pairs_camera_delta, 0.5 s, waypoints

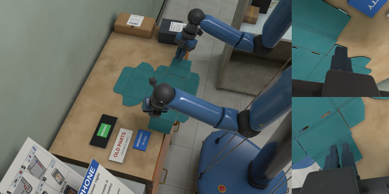R 161 -192 1380, -27 72 64, -76 -56 32, 10. L 22 62 1179, -17 32 93, -98 -4 -17, 0. Base. Camera 1040, 1 -60 -80

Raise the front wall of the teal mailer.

R: position x=+52 y=+5 z=-9 rotation rx=-24.0 ry=+17.8 rz=+9.9 grip=+6 | L: position x=-9 y=-7 z=-8 rotation rx=+15.1 ry=+5.7 rz=-21.3 grip=+18 | base forward=+0 left=+0 turn_left=+0.0
